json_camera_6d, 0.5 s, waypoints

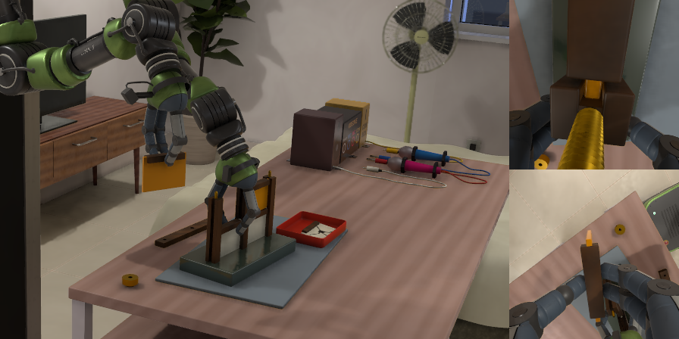R -161 -25 1532, -6 96 28, -61 -26 75, 11, tips 0 -15 144, 12 13 146, -12 14 146. L -49 112 1733, -11 95 30, 83 26 -49, 29, tips 0 24 145, 12 -23 147, -12 -23 147. Base. Camera 700, 6 -96 -28
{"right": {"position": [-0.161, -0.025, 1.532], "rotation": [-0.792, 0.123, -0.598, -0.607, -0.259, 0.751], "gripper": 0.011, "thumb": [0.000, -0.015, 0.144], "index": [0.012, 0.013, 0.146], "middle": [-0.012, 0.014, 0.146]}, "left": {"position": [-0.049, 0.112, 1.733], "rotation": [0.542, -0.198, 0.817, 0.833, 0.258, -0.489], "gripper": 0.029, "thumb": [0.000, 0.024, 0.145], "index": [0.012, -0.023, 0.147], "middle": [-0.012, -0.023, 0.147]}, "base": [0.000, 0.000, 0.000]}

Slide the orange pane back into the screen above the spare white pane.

{"right": {"position": [-0.161, -0.026, 1.532], "rotation": [-0.792, 0.123, -0.598, -0.607, -0.259, 0.751], "gripper": 0.000, "thumb": [0.000, -0.005, 0.141], "index": [0.012, 0.004, 0.142], "middle": [-0.012, 0.005, 0.143]}, "left": {"position": [-0.045, -0.002, 1.707], "rotation": [0.542, -0.198, 0.817, 0.833, 0.258, -0.490], "gripper": 0.030, "thumb": [0.000, 0.025, 0.145], "index": [0.012, -0.024, 0.147], "middle": [-0.012, -0.024, 0.147]}, "base": [0.000, 0.000, 0.000]}
